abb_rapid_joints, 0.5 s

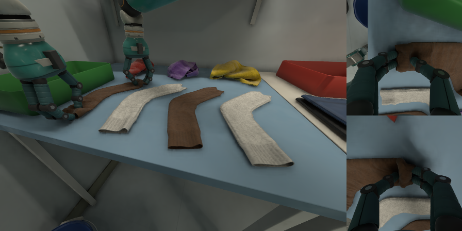R joints 105 21 -74 30 -91 82 -73, 662 -61 18, -1 6 -100, 23 -97 -6, 25, tips 0 -19 146, 12 23 146, -12 23 146. L joints 87 53 -65 103 -105 86 45, 505 128 18, 7 -2 -100, 92 -38 7, 26, tips 0 21 145, 12 -22 146, -12 -23 146. Torso joints 410. Base. Head -20 35. Camera 182 -30 176, 77 -28 -58, -34 -94 0
T_ROB_R: MoveAbsJ [104.9,20.8,-73.9,29.8,-90.5,82.0,-72.8], vmax, fine, tool0;
T_ROB_R: g_MoveTo 25.0;
T_ROB_R: Set_thumb [0.0,-19.4,145.7];
T_ROB_R: Set_index [11.5,22.5,146.5];
T_ROB_R: Set_middle [-11.5,23.0,146.4];
T_ROB_L: MoveAbsJ [87.2,53.2,-64.9,103.0,-104.8,86.0,45.3], vmax, fine, tool0;
T_ROB_L: g_MoveTo 26.4;
T_ROB_L: Set_thumb [0.0,20.9,145.4];
T_ROB_L: Set_index [11.5,-22.5,146.5];
T_ROB_L: Set_middle [-11.5,-22.7,146.4];
Set_torso [410.3];
Set_base [0.0,0.0,0.0];
Set_head [-20.0,35.5];

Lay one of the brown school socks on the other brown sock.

T_ROB_R: MoveAbsJ [104.9,19.6,-73.9,28.7,-90.4,81.8,-72.8], vmax, fine, tool0;
T_ROB_R: g_MoveTo 6.1;
T_ROB_R: Set_thumb [0.0,-8.5,145.7];
T_ROB_R: Set_index [11.5,13.2,146.4];
T_ROB_R: Set_middle [-11.5,14.8,146.3];
T_ROB_L: MoveAbsJ [88.2,52.6,-66.0,101.1,-104.4,85.1,44.5], vmax, fine, tool0;
T_ROB_L: g_MoveTo 9.1;
T_ROB_L: Set_thumb [0.0,11.4,145.4];
T_ROB_L: Set_index [11.5,-13.2,146.4];
T_ROB_L: Set_middle [-11.5,-14.8,146.3];
Set_base [0.2,0.0,0.0];
